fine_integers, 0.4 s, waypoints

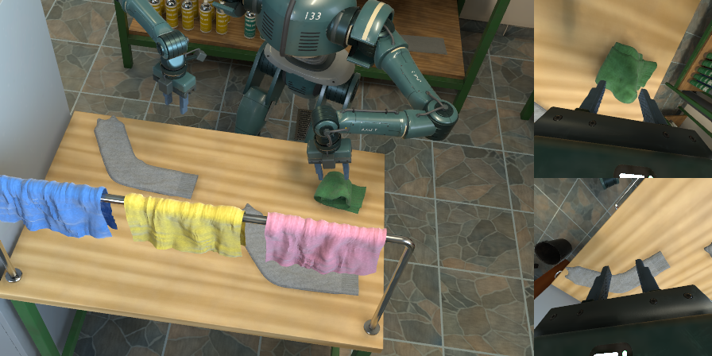R 447 -178 974, 0 0 -100, 17 99 0, 44. L 394 282 899, -9 24 -97, -33 91 26, 59. Base. Camera 1440 508 2210, -57 -23 -79, -45 89 7
44672,-17755,97377,2617,31299,39,4380,39374,28189,89876,5248,-30269,-3981,5858,0,0,0

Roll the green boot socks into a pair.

44676,-17766,97365,2621,31301,41,4380,39220,26902,87219,3270,-30710,-3818,5858,20,-14,0
